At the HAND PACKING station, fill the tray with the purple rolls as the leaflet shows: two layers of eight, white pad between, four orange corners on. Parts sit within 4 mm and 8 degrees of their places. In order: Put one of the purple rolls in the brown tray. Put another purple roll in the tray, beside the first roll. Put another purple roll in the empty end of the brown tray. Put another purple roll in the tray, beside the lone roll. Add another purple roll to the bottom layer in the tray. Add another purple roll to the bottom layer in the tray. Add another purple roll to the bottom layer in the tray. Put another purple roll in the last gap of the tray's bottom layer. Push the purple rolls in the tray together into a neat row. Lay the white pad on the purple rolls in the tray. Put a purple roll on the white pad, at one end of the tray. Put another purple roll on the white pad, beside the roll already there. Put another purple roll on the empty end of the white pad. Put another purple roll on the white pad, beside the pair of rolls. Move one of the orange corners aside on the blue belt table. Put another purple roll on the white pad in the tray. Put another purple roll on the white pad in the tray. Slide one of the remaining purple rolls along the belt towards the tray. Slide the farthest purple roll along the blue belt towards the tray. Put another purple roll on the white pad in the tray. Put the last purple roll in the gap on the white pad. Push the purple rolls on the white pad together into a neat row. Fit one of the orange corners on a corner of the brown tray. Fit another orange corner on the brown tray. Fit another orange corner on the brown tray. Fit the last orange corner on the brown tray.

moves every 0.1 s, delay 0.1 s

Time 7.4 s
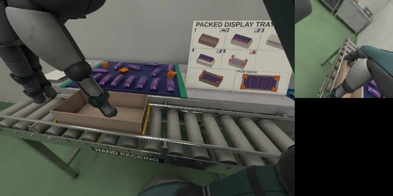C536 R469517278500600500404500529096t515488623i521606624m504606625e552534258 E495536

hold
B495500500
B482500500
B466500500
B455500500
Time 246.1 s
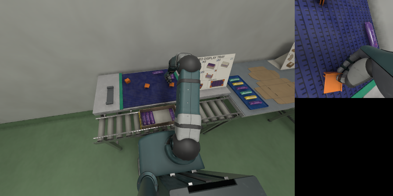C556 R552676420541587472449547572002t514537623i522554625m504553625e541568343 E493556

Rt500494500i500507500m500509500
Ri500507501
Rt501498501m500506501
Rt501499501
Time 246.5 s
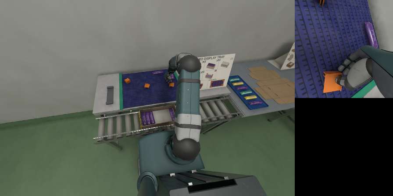C556 R552676420541587472449547572015t514531623i522561625m504561625e541568343 E493556

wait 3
Ri500501500
R500494501
R500484500
R500476500498502501500
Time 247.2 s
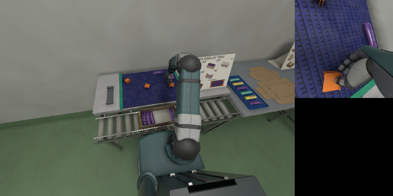C556 R552674420541587472449547572018t515531624i522563625m504563626e541568342 E493556

R501471501494506502500
R502480502492508502500
R502499502494506501500
R502508501497503501500
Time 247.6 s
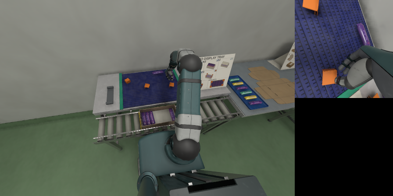C556 R552665420536585462454552572018t515531624i522563625m504563626e541567342 E493556

R501505500
hold
R500500500500500500500
R500500500
R500506500500501500500
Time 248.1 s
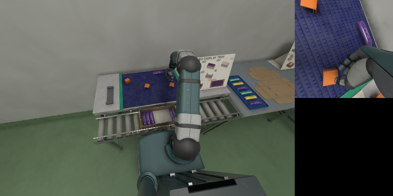C556 R552667421535584460455553572018t515531624i522563625m504563626e542569343 E493556

R501517501500502500500
R502523502
R501522501500501500500
R500515500
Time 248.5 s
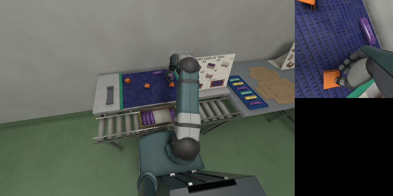C556 R553673421534584459456553572018t515531624i522563625m504563626e542573345 E493556

R500506500
hold
hold
hold
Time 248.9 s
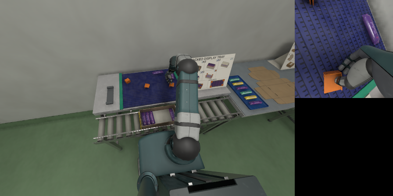C556 R553677421534584459457553573018t515531624i522563625m504563626e543575346 E493556

Rt500505500i500495500m500494500
hold
Rt500505500i500494500m500494500
Rt500499500m500494500
Ri499500500m500494500
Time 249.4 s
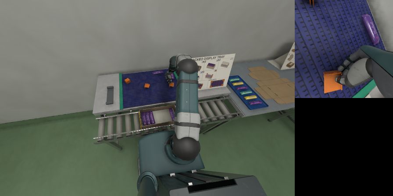C556 R553677421534584459457553573009t515534625i522559626m504557626e543575346 E493556

Rm500494499
Rt500506499i499496499m500500499
Rt501509498i500494498m500501499
hold
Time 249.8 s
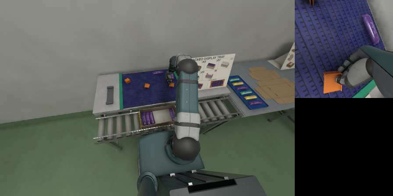C556 R553677421534584459457553573006t515534625i521557625m504552625e543575346 E493556

Rt501506499i500497499
R500501500t501505499i500497500
Rt501506498i500497499m500499499
Rm500499500
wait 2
R500500500
R500498500
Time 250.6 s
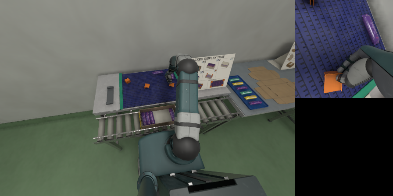C556 R553677421534584459457553573002t515536624i521555625m504553625e542575346 E493556

R500496500
R500491500i499497499
R500483500t501505499i499496499
R500481499503500500500i499495498m501499499
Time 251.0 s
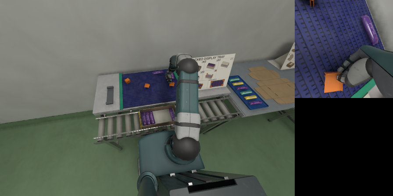C556 R553675421534584459457553573000t515538623i521555625m504552625e542574345 E493556

R499486498508500499500t501507498i500494498
R499497498509500499500i500494498m500498499
R499511499t501504499i500497499m500499500
R500518501501500500500
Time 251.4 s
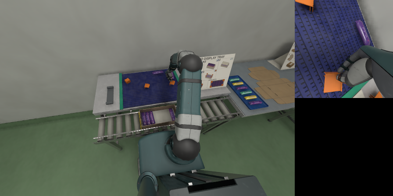C556 R552670421535587466457547577000t515539624i521554625m504553624e542566342 E493556

R500517501
R500509500t501505499i500496499
R500503499
hold
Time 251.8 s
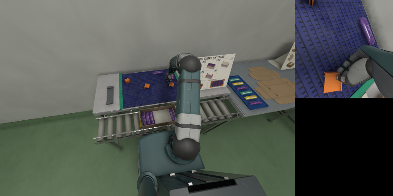C556 R552676421535588467457546578000t515539624i521554625m504552625e542569343 E493556

Rm500498499
hold
R500501500t501503499i500498499m500499499
Rt500501500i500501500m500501500
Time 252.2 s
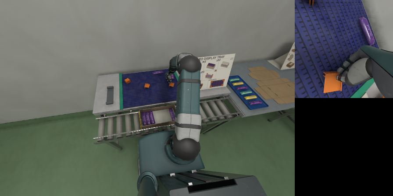C556 R552676421535588467457546578000t515539624i521554625m504551624e542569343 E493556

Rt500498500i500502500m500503501
Rt500496500i500505500m500505501
Rt500492500i500508500m500510501
Rt501491500
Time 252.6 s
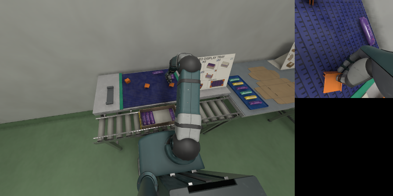C556 R552676421535588467457546578005t514536624i522557625m504555625e542569343 E493556

Rt501494500m500506500
Rt500499500m500503500
Rt500501500
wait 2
R501499500
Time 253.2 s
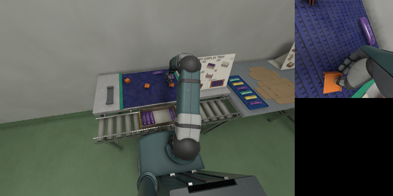C556 R552676421535588467457546578018t515530624i522563625m504563625e542569343 E493556

R501494500
R500484500
R500476500498502501500
R501472501494506502500
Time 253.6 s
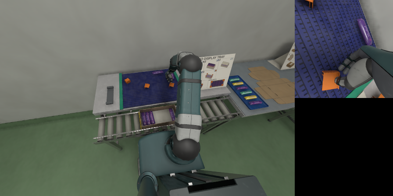C556 R552672421535588467457546578018t515530624i522563625m504563625e542567342 E493556

R502480502492507502500
R502499501494505501500
R501508500497503501500
hold
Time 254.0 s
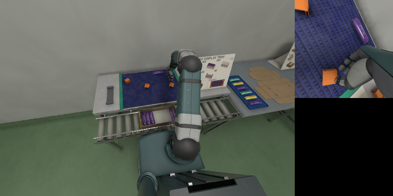C556 R553666421530585456463552577018t515530624i522563625m504563625e543569343 E493556

R500501500
hold
hold
R501511501500501500500
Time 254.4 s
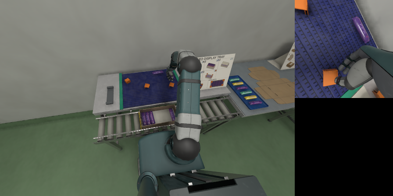C556 R553667421529585456463553577018t515530624i522563625m504563625e543570343 E493556

R501522501499502500500
R501524501
R501519501
R500510500501500500500
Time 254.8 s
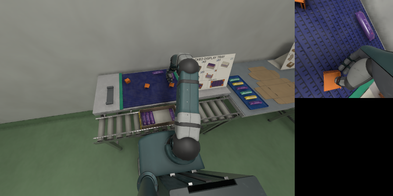C556 R553675421528584454464553577018t515530624i522563625m504563625e543574346 E493556

hold
hold
R500500500
Rt500505500i500497500m500495500
hold
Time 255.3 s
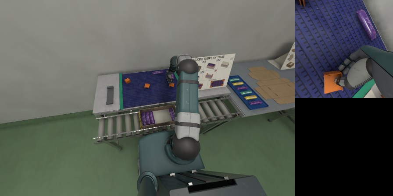C556 R553677421528585455464553577018t515530624i522563625m504563625e543575346 E493556

Ri500497500
Rt500498500i500497500m500495500
Rt500498500i500496500m500495500
Ri499500500m500495500
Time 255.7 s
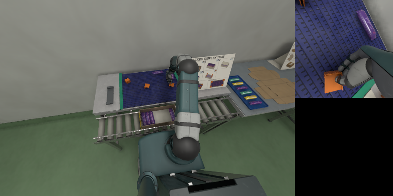C556 R553677421528585455464553577011t515532624i522559625m504557625e543575346 E493556

Ri499502500m500495500
Rt500504499i500499500m500500499
Rt501508498i500496499m500500499
Ri500495499
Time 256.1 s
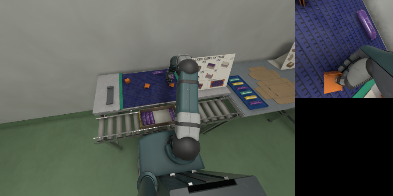C556 R553677421528585455464553577008t515532624i521559625m504553625e543575346 E493556

hold
hold
Ri500497499
Rm500499500
Rt500504499
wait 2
R500500500
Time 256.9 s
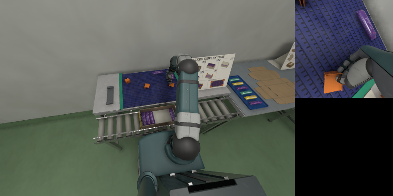C556 R553677421528585455464553577003t515536623i521555624m504552624e543575346 E493556

R500499500
R500497500
R500494500
R500487500t501504499i499497499
R500481500501500500500m500499499
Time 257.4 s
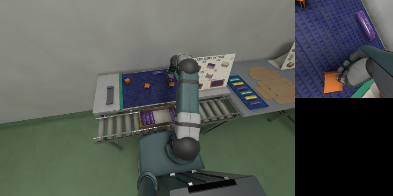C556 R553675421528585455464553577001t515537623i521555624m504552624e543575346 E493556

R500482499506500499500t501505499i500496499m500498499
R500490498509500499500i500496499
R500504499507500499500t501505499
R500517500t500506499i500496499m500498500
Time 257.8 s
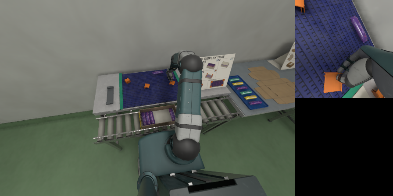C556 R553669421529588463465546582000t515538623i521554624m504551624e543567342 E493556

R500519501
R500513500t500506498i499495498
R500506499t500504499i499496499m500497499
hold
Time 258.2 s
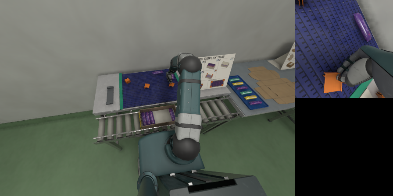C556 R553676421529588464465545582000t515539624i521553624m504551625e543569343 E493556

hold
Rt501505498i500497499
Rt501504499i500498500m500499500
Rt500501500i500499500
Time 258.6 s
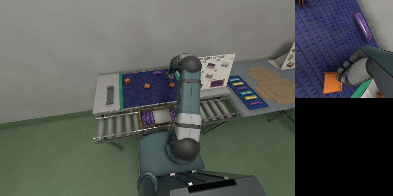C556 R553676421529588464465545582000t514538624i521553625m504550624e543569343 E493556

Rt500499500i500501500m500501500
Rt500497500i500503500m500504500
Rt500495500i500506500m500506500
Rt501492500i500510500m500512500
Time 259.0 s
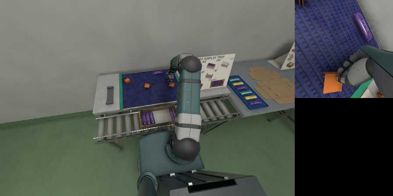C556 R553676421529588464465545582003t514536624i521555625m504552624e543569343 E493556

Ri500508500
Rt501498500
Rm500503501
hold
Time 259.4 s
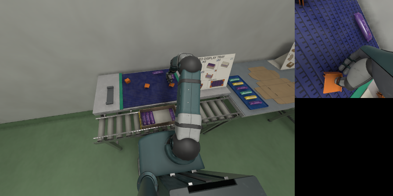C556 R553676421529588464465545582018t515530624i521563625m504563625e543569343 E493556

hold
R500499500
R500497500
R500489500
R500480500500501500500
R501474501496504501500
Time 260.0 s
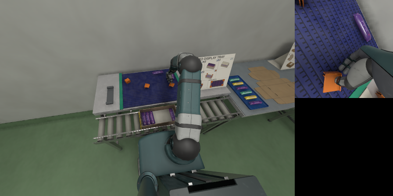C556 R553674421529588464465545582018t515530624i521563625m504564625e543568343 E493556

R502474501492507502500
R502489502493506502500
R501505501495504501500
R501508500
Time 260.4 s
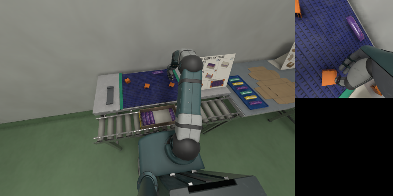C556 R554665421525586455470551581018t515530624i521564625m504564625e543568343 E493556

hold
hold
hold
R501511501500502500500
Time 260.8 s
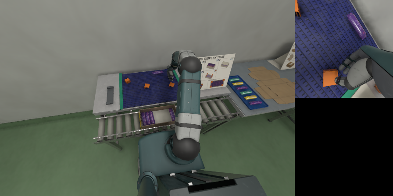C556 R554667421523585453471552580018t515530624i521564625m504564625e544570344 E493556

R502522501500505500500
R502524501
R501519500500501500500
R500510500
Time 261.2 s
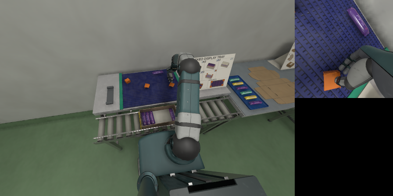C556 R554674421521585452474552581018t515530624i521564625m504564625e544574346 E493556

hold
R500500500
hold
Rt500504500i500497500m500495500
hold
Rt500504500i500497500m500495500
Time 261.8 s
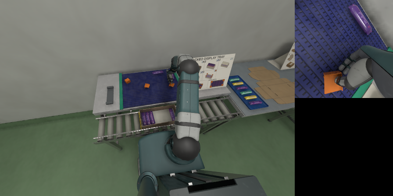C556 R554677421521585452474552581017t515531624i521563625m504563625e544576346 E493556

Rt500499500i500496500m500494500
Rt500498500m500495500
Ri500496500m500494500
Ri500496500m500495500
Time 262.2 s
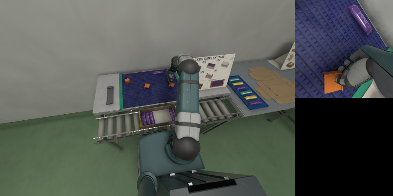C556 R554677421521585452474552581010t515532624i521559625m504556626e544576346 E493556

Ri500496500
Ri500496500
Ri500495500
Rt500503500i500499500
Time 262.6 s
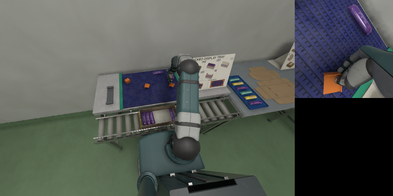C556 R554677421521585452474552581007t515531624i521555625m504551626e544576346 E493556

Rt501508499i500497499m500498499
Rt501509498i500497498m500496498
hold
Rm501497499
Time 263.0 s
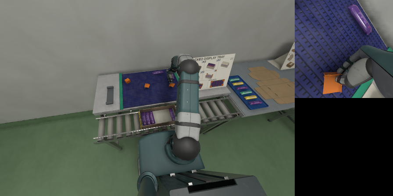C556 R554677421521585452474552581001t515534624i521552625m504549625e544576346 E493556

Ri499497499
Rt500505499
hold
Ri500496499
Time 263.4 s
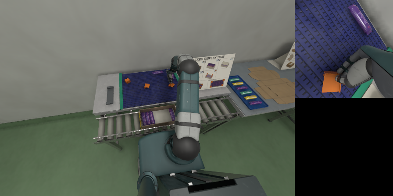C556 R554677421521585452474552581000t516535624i521552625m505548625e544576346 E493556

R500500499
R500499499
R500497500
R500494500t500507498i500496498m500497499
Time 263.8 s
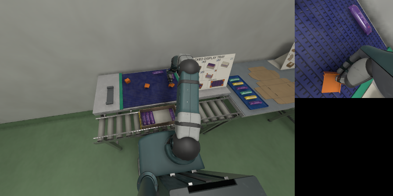C556 R554676421521585452474552581000t516535624i521552625m505548625e544575346 E493556

R500487500t500508498i499495498
R500481500501500500500t500509497i499495498m500496499
R500482500506500499500
R500490499510500499500
